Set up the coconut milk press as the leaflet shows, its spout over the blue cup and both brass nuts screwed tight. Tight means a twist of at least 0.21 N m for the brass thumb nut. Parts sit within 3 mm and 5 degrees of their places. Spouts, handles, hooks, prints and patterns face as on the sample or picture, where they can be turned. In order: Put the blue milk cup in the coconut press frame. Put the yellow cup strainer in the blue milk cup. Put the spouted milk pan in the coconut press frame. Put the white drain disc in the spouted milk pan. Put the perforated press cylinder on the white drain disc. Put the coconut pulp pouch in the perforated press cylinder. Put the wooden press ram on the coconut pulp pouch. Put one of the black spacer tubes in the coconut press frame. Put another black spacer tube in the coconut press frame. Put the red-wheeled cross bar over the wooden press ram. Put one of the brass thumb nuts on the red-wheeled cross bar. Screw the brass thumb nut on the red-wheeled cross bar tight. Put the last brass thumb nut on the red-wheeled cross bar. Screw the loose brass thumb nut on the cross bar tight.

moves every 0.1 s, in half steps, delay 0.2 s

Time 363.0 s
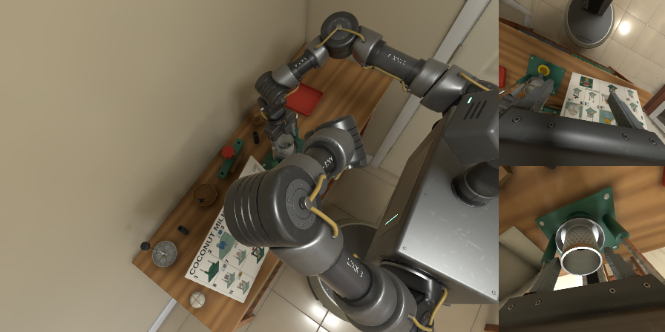C565 R507753389519596482568501573078e547659419 L523699326501600500464500407084e495597275

R475444561505500504500e505444494 L402506435499460496500e453518410
R489456583509500508500e523444511 L400510439498458497500e458522417
R510464597512500513500 L401512444498458497500e460528420
R537474600514500515500 L402512445499460498500e466528421
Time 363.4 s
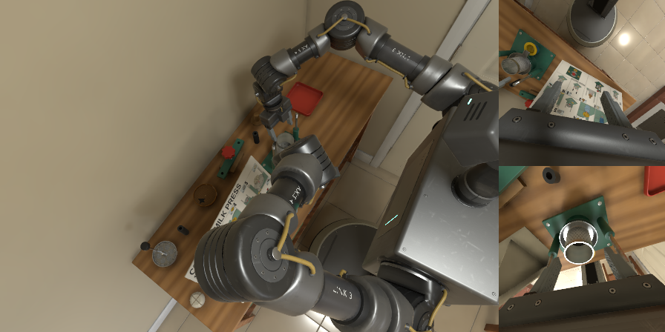C565 R503741398517597484568500573078e549648420 L505699313503600500489501401072e485601257

R554480597514500515500 L402512445500460497500e470530423
R563488588514500515500e591488569 L402512445500460497500e465542426
R564492582514500515500 L401514444500460497500e465550429
R558498571511500512500 L398516443500458497500e464560432
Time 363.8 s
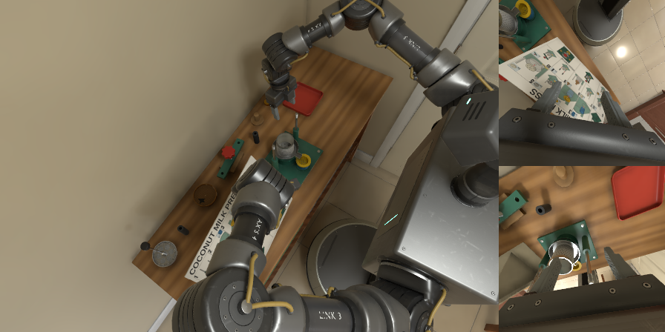C565 R510736417507599492568501573078e564643432 L485702303506600501517500401072e478607241

R549502559508500507500 L397516445502458499500e471558437
R535506541505500504500 L397516445502458499500
R525506524 L398516443502460499500
R513504510 L399516445502460499500
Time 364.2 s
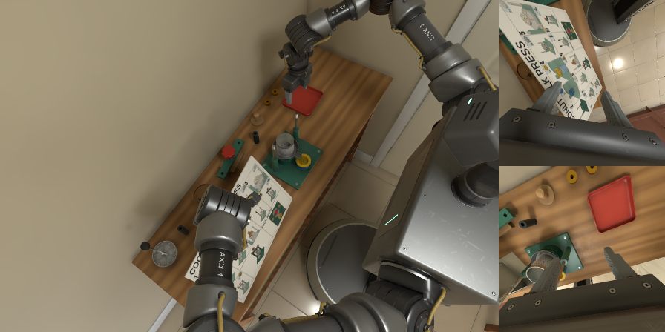C565 R521736430500600499568501573078e578643440 L466705291508600504544500410072e472618228

L399518445502458499500
L399522445502458499500
L399526445502458499500
L402530445502460499500
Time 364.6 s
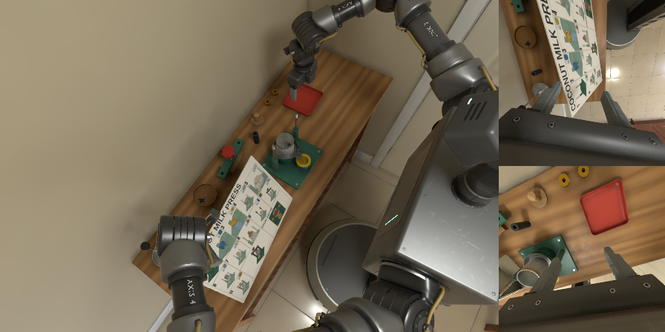C565 R523737432500600500568500573078e579643441 L446708280508599508567500426072e470625222

L405534446502460499500
L409544445503460500500
L414554444503460500500e479554498
L425568446503458500500e480564493
